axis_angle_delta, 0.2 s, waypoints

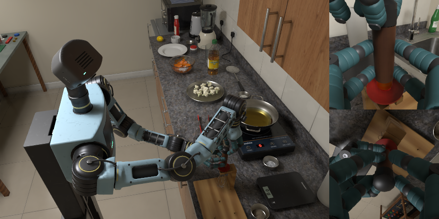R 583 -52 275, -1 0 -100, 53 -85 0, 14, tips 19 -18 129, 19 13 128, -19 19 130, -19 -20 130. L 565 -59 217, 82 -57 0, -57 -82 0, 16, tips 19 16 130, 19 -17 130, -19 -16 130, -19 17 130. Base. Camera 250 -749 1082, 9 78 -62, 99 -16 -6

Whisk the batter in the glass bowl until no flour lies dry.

right position: 0.4 -1.1 -0.1; rotation: 0.00 0.00 -1.00 36.2; gripper: 0.0; thumb: 0.0 1.1 -0.5; index: 0.0 -1.5 -0.8; middle: 0.0 -2.2 -1.0; ring: 0.0 2.2 -1.0
left position: 0.0 0.0 -0.1; rotation: 0.96 0.10 0.24 0.2; gripper: 0.1; thumb: 0.0 -2.0 -0.9; index: 0.0 3.4 -1.9; middle: -0.1 3.4 -2.1; ring: 0.0 -3.5 -2.2
base: 0.0 0.0 0.0
